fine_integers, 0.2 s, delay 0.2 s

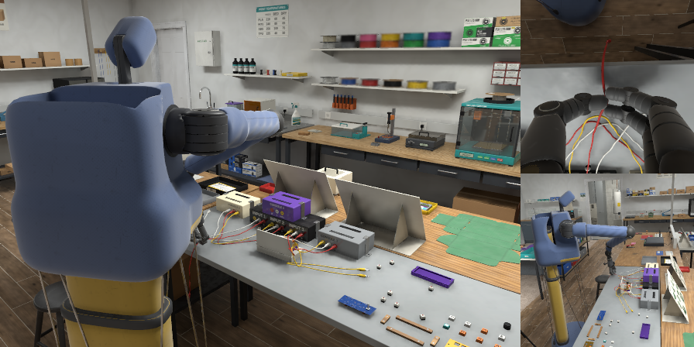R 545 -16 30, 14 -10 -98, 58 82 0, 0, tips 0 -11 159, 15 6 161, -15 6 161. Base. Camera -1071 -642 890, 93 19 -30, 20 -98 -1
54463,-1612,2981,9026,28338,-775,0,0,-1106,15949,1517,620,16086,-1517,596,16054,0,0,0

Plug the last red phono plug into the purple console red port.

56110,-1542,8110,8593,28993,-487,0,0,-662,15726,1517,277,15968,-1517,267,15947,5,1,-4
